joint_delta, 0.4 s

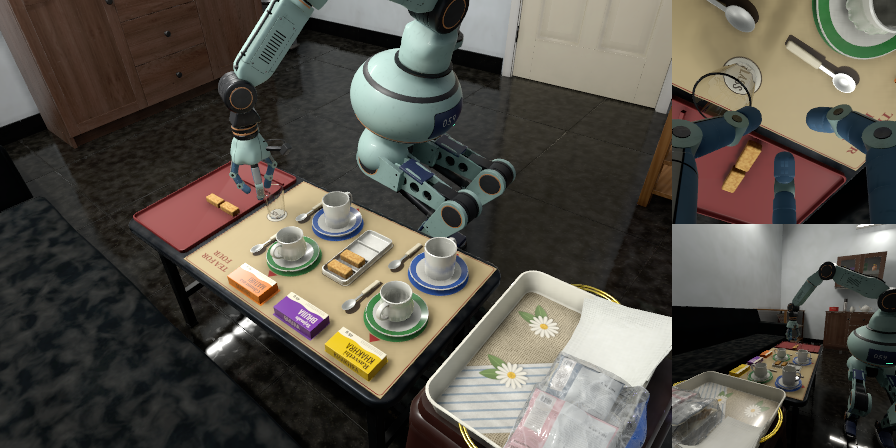R joints 101 59 81 21 44 -26, -137 -581 560, 0 0 -100, 1 -100 0, 40, tips 0 -28 147, 24 14 146, -24 14 146. Torso joints 23. Base. Camera 741 -1175 1240, -57 55 -62, 74 67 -8

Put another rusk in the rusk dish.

R585610361472542445501t500500500i499500500m501500500 B500500500
